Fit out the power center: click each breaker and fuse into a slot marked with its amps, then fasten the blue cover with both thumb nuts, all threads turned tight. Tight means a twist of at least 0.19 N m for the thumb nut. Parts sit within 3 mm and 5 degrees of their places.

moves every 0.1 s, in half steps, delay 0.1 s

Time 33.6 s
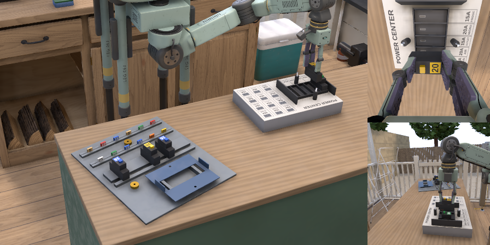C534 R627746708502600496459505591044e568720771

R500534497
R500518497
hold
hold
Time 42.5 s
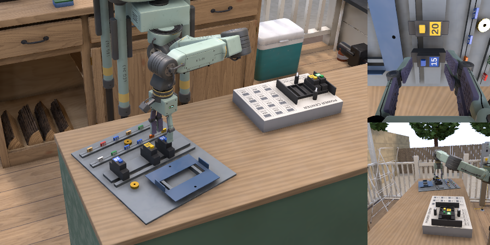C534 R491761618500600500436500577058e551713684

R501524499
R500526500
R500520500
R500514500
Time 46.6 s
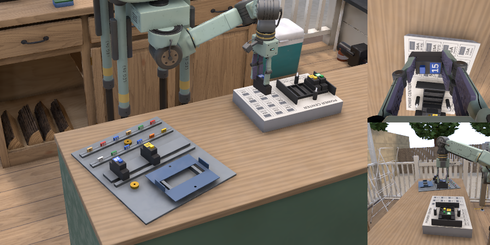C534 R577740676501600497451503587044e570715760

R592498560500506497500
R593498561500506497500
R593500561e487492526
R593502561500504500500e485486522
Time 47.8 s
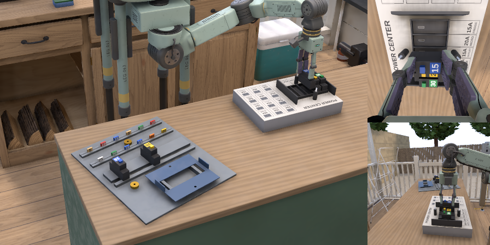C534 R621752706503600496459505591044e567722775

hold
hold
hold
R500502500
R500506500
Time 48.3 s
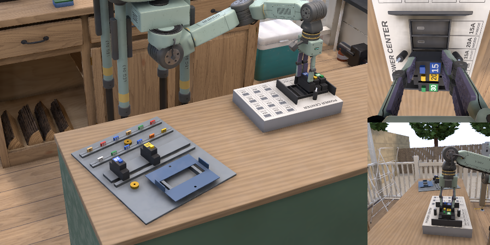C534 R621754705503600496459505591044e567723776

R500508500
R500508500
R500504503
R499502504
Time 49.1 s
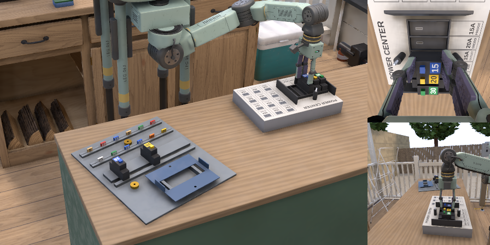C534 R621756705500600499459501591044e568723774

hold
hold
hold
R500510500e497496503
R499520499e495494506
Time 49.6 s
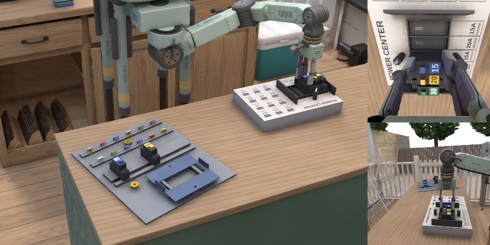C534 R621757705500600500459501591044e568723774

R500524500e495494506
R500528500e497494503
R501530499
R500526500
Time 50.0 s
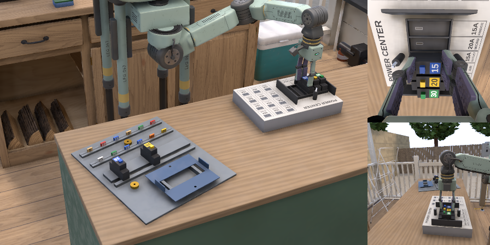C534 R621758705501600499459501591044e567721774

R500514500
R500500500
R500496500
hold
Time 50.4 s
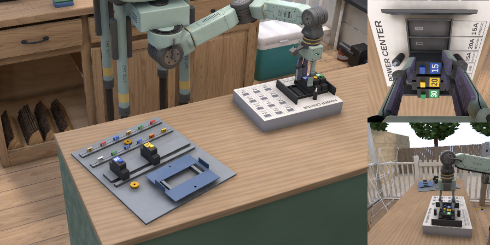C534 R621758705501600499459501591044e567720774

hold
R500496500501500501513
hold
hold
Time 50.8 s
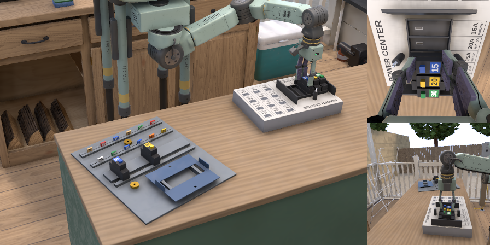C534 R621758705501600500458501591048e567720774

hold
hold
hold
R500492500
R500474500
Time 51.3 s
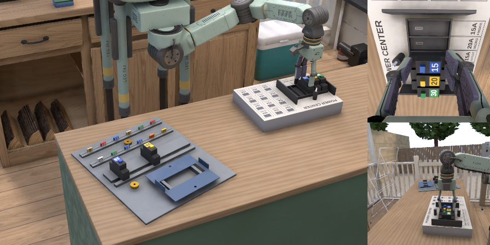C534 R621758705500600500459500591058e567720774

R488456492
R465446479
R442454463500498500500
R423472448500496500500e498486490
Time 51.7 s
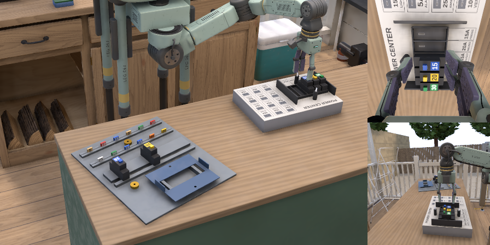C534 R616749702501600500458500591058e566716772

R411488440500494500500e502494489
R405496437500494500500e504496484
R403498437500494503500e508500477
R405500437500496503500e510502471
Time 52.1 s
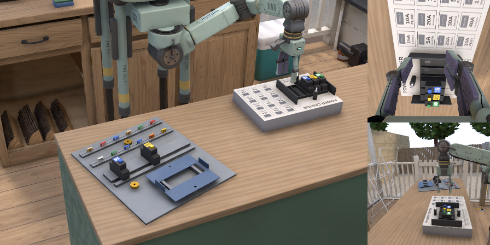C534 R598746690501600500455501589057e566713770

R405502437499496501500e513502466
R407500439499496501500
R404500436499494501500e512496451
R405500437e511494444
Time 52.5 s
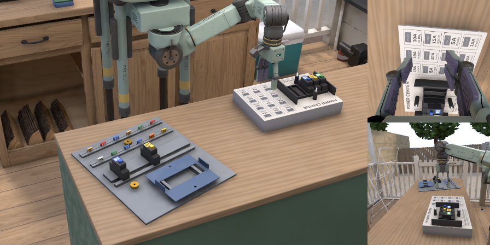C534 R579746676501600500452500588058e568713763

R405502437499494501500
R404500436
R404500436501496501500
R405500437501496501500
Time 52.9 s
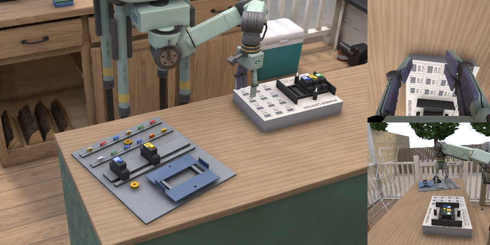C534 R559746663501600500449501586058e569710751

R407500439499494501500e501498419
R405500437499494501500e499502415
R405502437499494501500e496508407
R407500439e490506404
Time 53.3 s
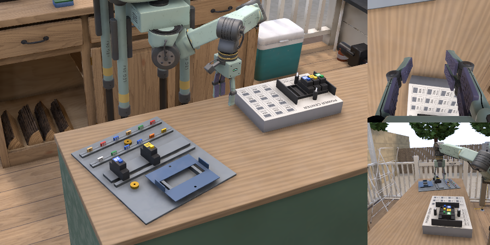C534 R540746650500600501445500584058e569707734

R405500437499496501500e481498406
R408500437499494501500e474502405
R408500440e469510404
R407502439500496500500e459504405
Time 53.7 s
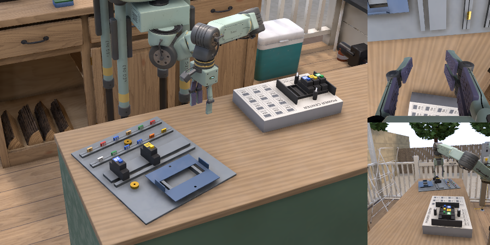C534 R520746636500600500442500582058e565707714

R405500437499494499500
R405500437497494500500
R405502437499496501500e445514409
R405506437499496501500e441524408
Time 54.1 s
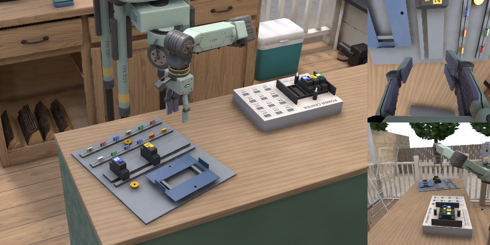C534 R500746623501600500439500579057e555706695

R413520441499496501500
R421534447497496500500
R440546459497496500500
R464556475
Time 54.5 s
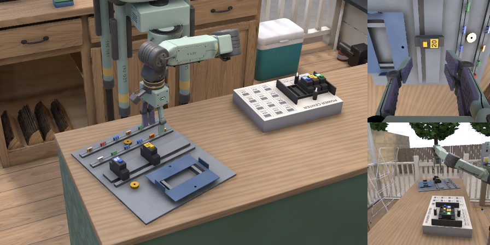C534 R483751611500600500437500578057e542710677

R484554488
R496540496
R500524500
hold
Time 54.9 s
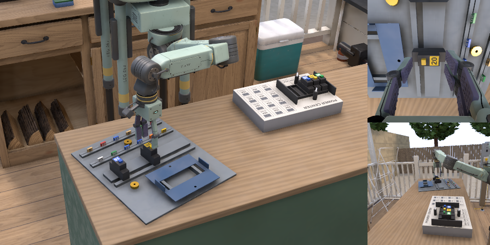C534 R479761608500600500436500577058e540714673

R503502500
hold
R500500500
R500506500
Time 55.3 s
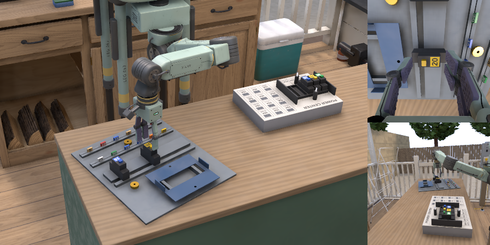C534 R479762608500600500436500577058e541715673

R500518500
R500526500
R500526500
R500520500
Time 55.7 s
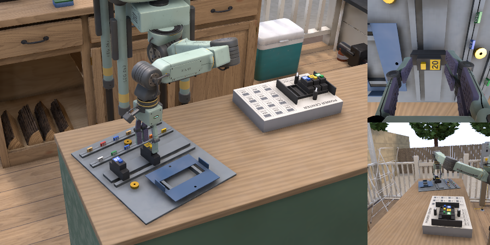C534 R479765608500600500436500577058e541716673

R500514500
hold
R500502500
R500500500503500500460
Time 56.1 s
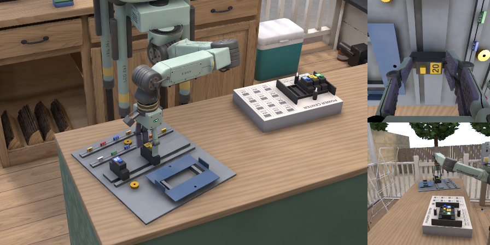C534 R479768608500600500436500577058e542718673

R500500500503500500460
R500500500500500500460
hold
hold
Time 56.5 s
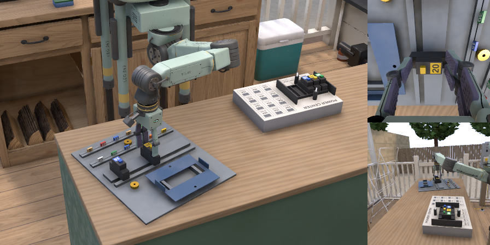C534 R479768608500600500436500577058e541718673

hold
R500500500500500500460
R500500500500500500460
R500500500500500500490
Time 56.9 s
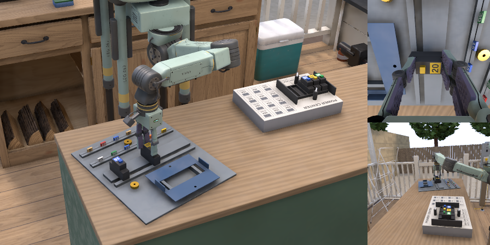C534 R479768608500600500436500577045e542718673

R500500500500500500490
R500500500500500500490
hold
hold
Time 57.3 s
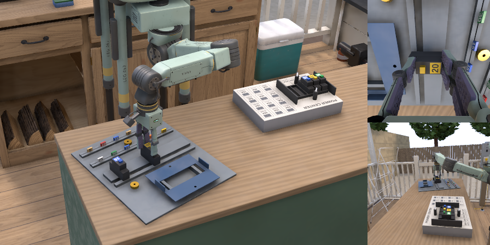C534 R479768608500600500436500577044e542718673

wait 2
R500482500
R501460501
R506430505
R515412511
R532406521500502500500
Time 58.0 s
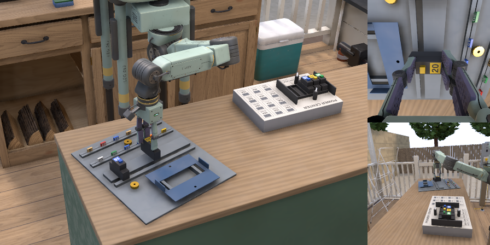C534 R480760609500600500436500577044e541714674

R550412535500504500500
R571434547500504500500
R584458556501504499500
R593480561501504499500
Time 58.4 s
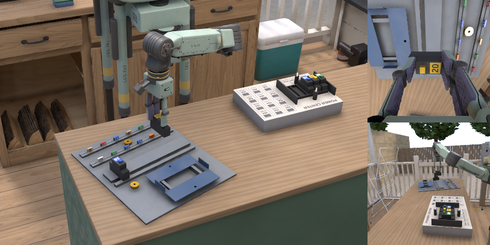C534 R489742616500600499438500579044e545707682

R593494564501506499500
R597502565501506499500
R597502565501506499500
R596500564500504500500
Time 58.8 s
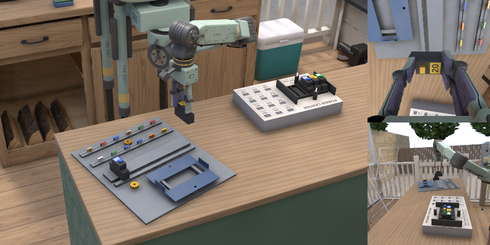C534 R509740629501600499441501581044e559708699

R596500564500504500500
R597500565501506499500
R596500564500506497500e529504598
R596502564500506497500e521500601
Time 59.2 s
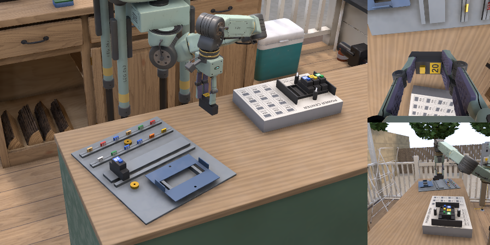C534 R529740643501600498444502583044e569714717

R597500565e514496603
R596500564500504500500e507498596
R596498564500506500500e504502590
R593500564501506499500e494496587
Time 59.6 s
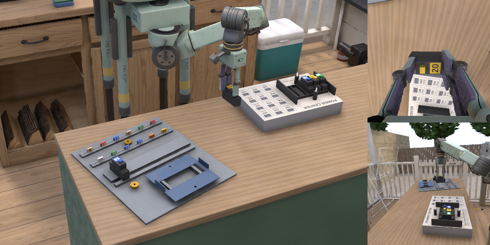C534 R549740657501600498447503585044e572713738

R596500564501504499500e492500580
R596500564500504497500e493508572
R596498564499506499500e487500570
R596498564500506500500e486498563
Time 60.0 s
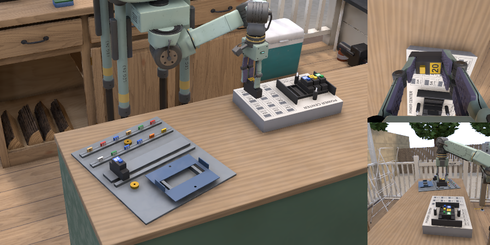C534 R568740670502600497451503587044e571714755

R596498567501506499500e487504553
R596500564500504497500e482494549
R596500564500504497500e482494543
R596500564499506499500e490504532
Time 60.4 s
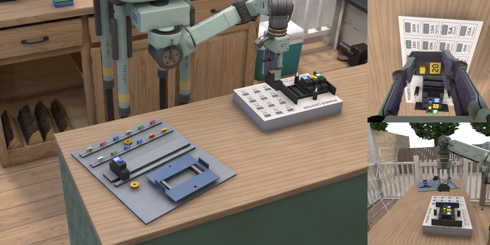C534 R588740684502600497454503589044e567714767

R595508563499506499500
R592520560500504497500
R576530551501504499500e496510519
R548548533e492502520
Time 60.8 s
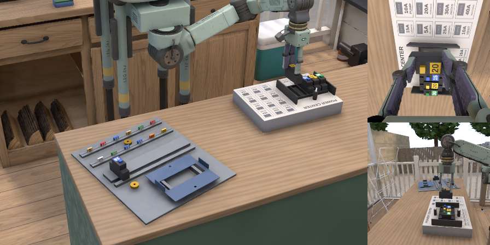C534 R608741698502600496457505590044e566717773

R520556513e495508520
R503552500
R500536497
R499518499
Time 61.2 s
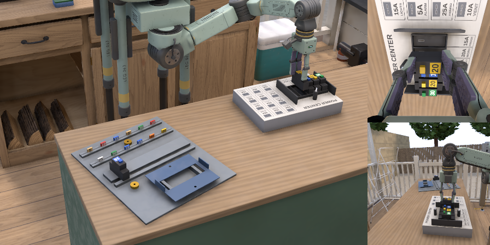C534 R614752703502600497459504591044e565719776

hold
hold
hold
R501502499
R503504500499502499500
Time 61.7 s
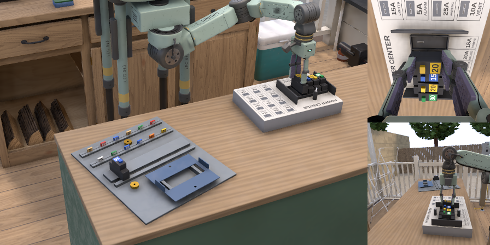C534 R614754702502600496458504591044e566720777

R501506501
R500506500
R499504501
R497504503
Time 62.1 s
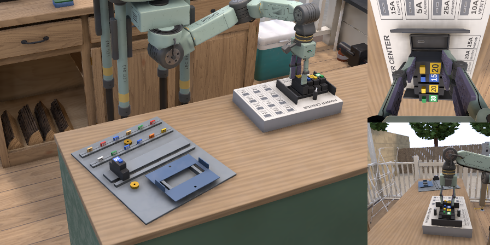C534 R614755702503600496459505591044e566721777

R499506501504498504500
R501508499509498505500
R501510496
hold
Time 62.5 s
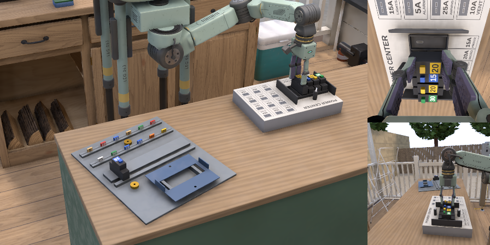C534 R614755702501600499459501591044e566720775

R500508500
R501508499
hold
hold
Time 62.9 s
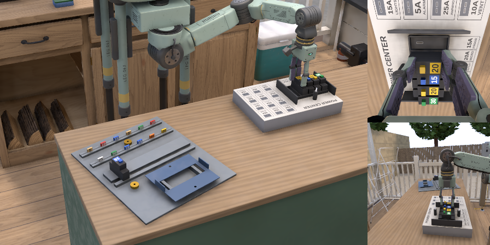C534 R614757702501600500459500591044e567721775

R500510500
R500520500
R500526500
R500526500
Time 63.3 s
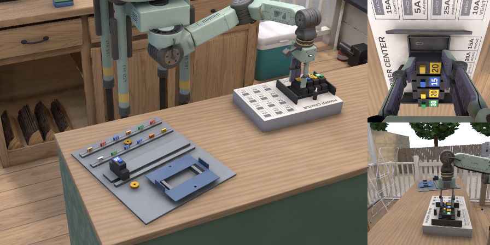C534 R614758702501600500459500591044e567721775

R500528500
R500526500
R500512500
R500498500
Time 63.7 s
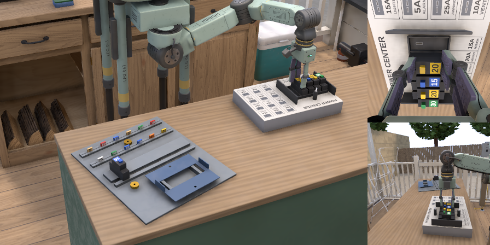C534 R614758702501600500459501591044e567722775

R500496500
hold
hold
R500496500500500500513
hold
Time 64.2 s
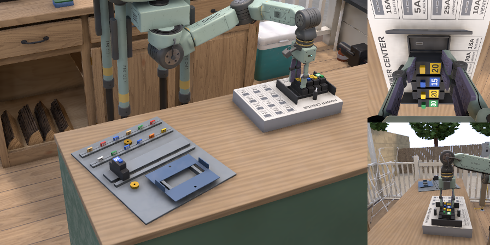C534 R614758702501600500459500591044e567721775

hold
hold
hold
hold
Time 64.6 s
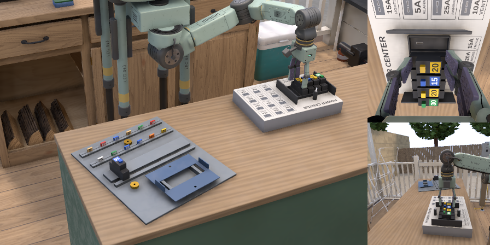C534 R614758702501600500459500591058e567721775

R500490500
R500474500
R488456492
R467448477
R443454461500498500500
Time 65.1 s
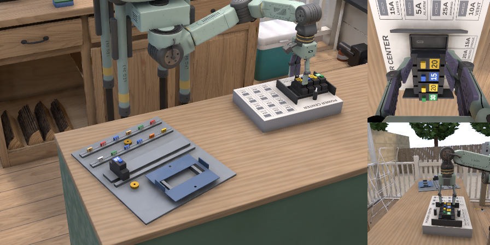C534 R614753702501600500459500591057e566719774

R424470446500496500500
R411488437501496501500
R408496437500496503500e506494473
R408500437499496501500e510500468
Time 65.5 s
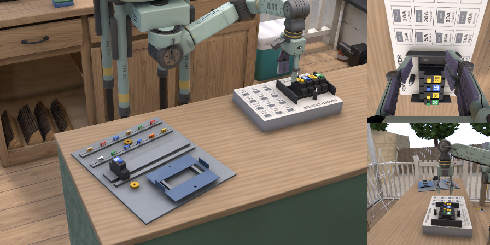C534 R599746691501600500457500590057e566713770

R407500436499496501500e513502463
R407500436500496500500e514498456
R407500436499496501500e514498450
R407502436499496501500e509490443
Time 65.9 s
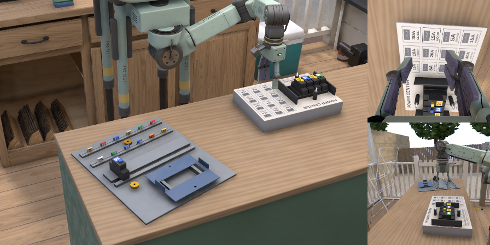C534 R580746678501600500454500589057e568713763

R410502436500494503500e509494437
R408500434e507492430
R410500436499496501500
R408500437500496500500
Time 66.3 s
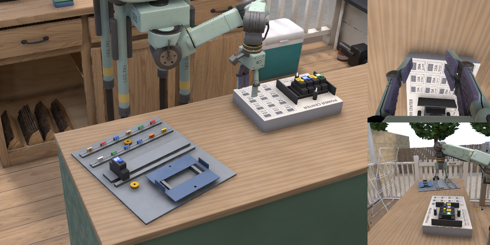C534 R561746664501600501451500587057e570711749

R408500437500496500500
R408500437499496501500e493492420
R408500437499496501500e494506410
R407500436499496501500e486502409
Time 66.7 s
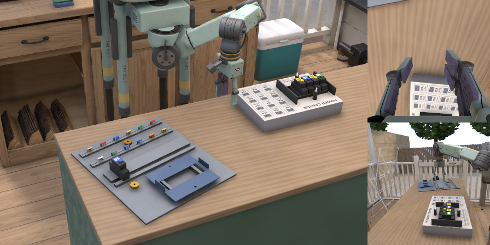C534 R542746650501600501448500585057e568707733

R407500436499496501500e479502405
R407500436499496501500e476508402
R411502437499496501500e467502407
R410502436499494499500e455496410
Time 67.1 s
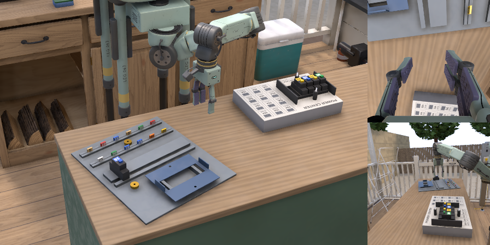C534 R522746637500600501446500584057e565708713

R408500437e454510406
R408500437499496501500e450514407
R407500436499496501500e440504415
R407500436499496501500
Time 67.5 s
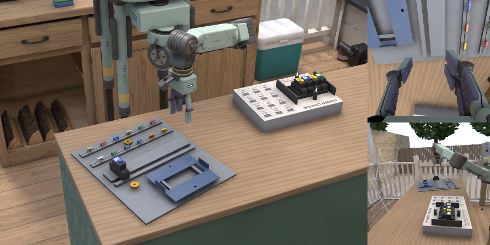C534 R503746623501600501443500582057e555709693

R407498436497496500500
R408500434497496500500
R408500434497496500500
R410504436499496501500
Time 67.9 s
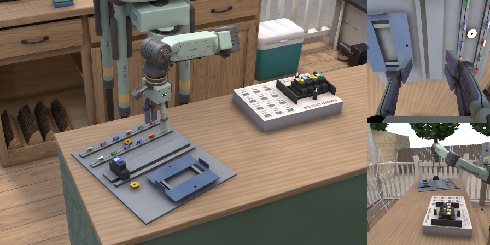C534 R484746609501600501440500580057e539708676

R410508436499496501500
R414520437497496500500
R423534445497496500500
R443546458497496500500
